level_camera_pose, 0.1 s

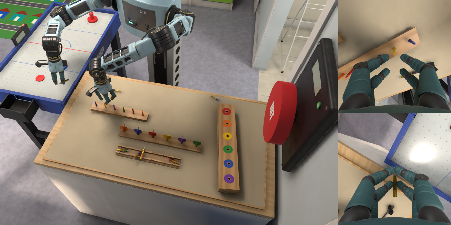R -567 1044 953, -10 98 -17, -30 13 94, 0, tips 19 -6 130, 19 7 130, -19 11 131, -19 -10 131. L -313 1052 846, -2 100 5, -75 -4 66, 22, tips 19 19 131, 19 -19 131, -19 -19 131, -19 19 131. Base. Camera 1142, 0 81 58, 100 0 0
R358761488490598483470513594000t500500500i500500500m500500500r500500500 L422763462498600505425496566022t500500500i500500500m500500500r500500500 B500500500

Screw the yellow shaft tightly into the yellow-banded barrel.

Rt500501500i500497499m500495498r500505498 L422764462499600504425496566022
